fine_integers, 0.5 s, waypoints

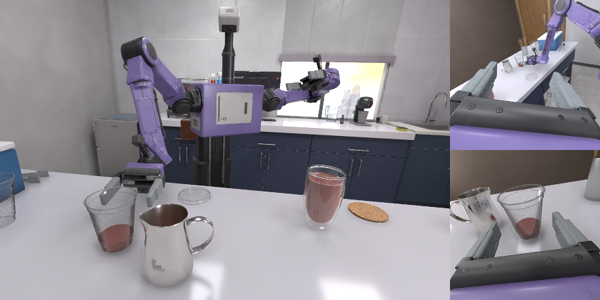R 560 -520 1010, 86 -48 -15, -49 -87 0, 92. L 406 117 1283, 15 -99 -7, -91 -11 -40, 94. Camera 1051 -540 1259, -85 45 -28, 46 89 3
56010,-51995,101043,20934,-5492,17926,9206,40634,11686,128281,11653,-15170,15603,9400

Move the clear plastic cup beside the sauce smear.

61663,-55216,100025,20946,-5490,17916,9206,40655,11675,128278,11653,-15170,15603,9400
